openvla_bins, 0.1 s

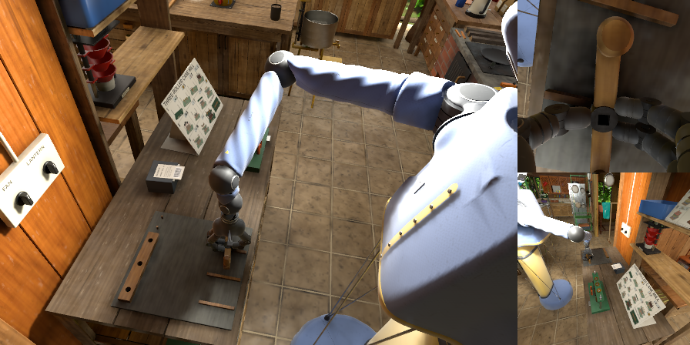R -115 277 1235, -10 69 72, -100 -5 -8, 21, tips 0 -24 158, 15 20 159, -15 20 160. Base. Camera 1116, 7 -68 -73

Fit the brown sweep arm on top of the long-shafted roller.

128 126 126 128 128 128 11 128 128 128 128 128 128 128 128 128 128 128 128
